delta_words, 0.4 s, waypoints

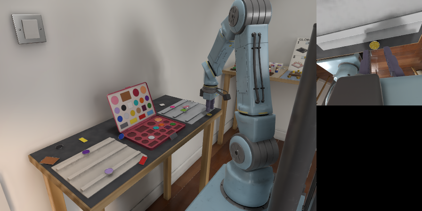R 233 403 926, 0 100 0, 63 0 78, 31. Camera 441, 0 38 92, 100 1 0

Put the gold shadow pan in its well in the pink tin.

R down 25 near 1 tipaway 0
